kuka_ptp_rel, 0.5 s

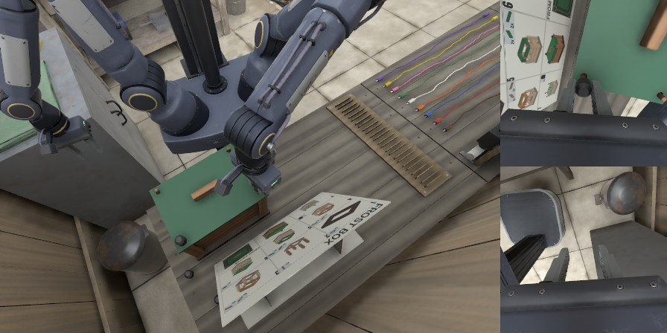R joints 106 -13 21 133 4 39 -88, 91 -442 200, 0 0 -100, 1 -100 0, 44. L joints -12 46 34 94 -42 68 -5, 420 -28 230, 0 0 -100, -94 -34 0, 23. Torso joints 581. Base. Camera 646 -93 777, -46 11 -88, 39 92 -9

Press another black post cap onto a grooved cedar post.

R: PTP_REL {A1 0.01, A2 0.06, A3 -0.05, A4 0.03, A5 0.01, A6 -0.08, A7 -0.08}
L: PTP_REL {A1 0.83, A2 2.28, A3 -0.17, A4 1.03, A5 -2.36, A6 -2.14, A7 1.48}
L: GRIP(0.0)
